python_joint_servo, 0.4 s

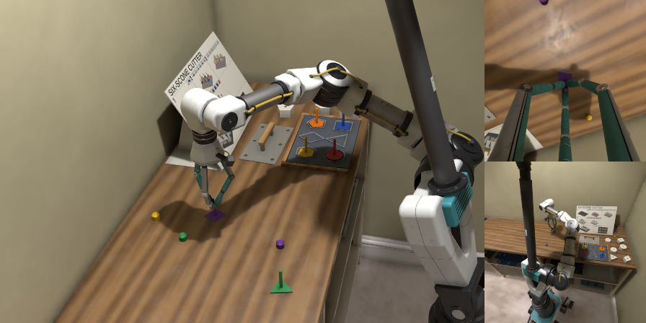R joints 139 -7 -91 67 118 -97 27, 634 198 85, 0 1 -100, 66 75 0, 4, tips 0 -7 199, 8 4 200, -8 5 200. Torso joints 118. Base. Camera -120 1110 1074, 47 -66 -59, -84 -53 -7
arm.servo_j([2.418, -0.122, -1.580, 1.178, 2.058, -1.684, 0.475])
arm.gripper.move(0.004)
arm.move_thumb(0.000, -0.007, 0.199)
arm.move_index(0.008, 0.004, 0.200)
arm.move_middle(-0.008, 0.005, 0.200)
torso.move(0.118)
base.move(0.000, 0.000, 0.000)

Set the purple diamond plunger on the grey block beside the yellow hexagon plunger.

arm.servo_j([2.410, 0.139, -1.605, 1.388, 2.062, -1.691, 0.486])
arm.gripper.move(0.000)
arm.move_thumb(0.000, -0.002, 0.199)
arm.move_index(0.002, 0.001, 0.198)
arm.move_middle(-0.002, 0.001, 0.197)
torso.move(0.124)
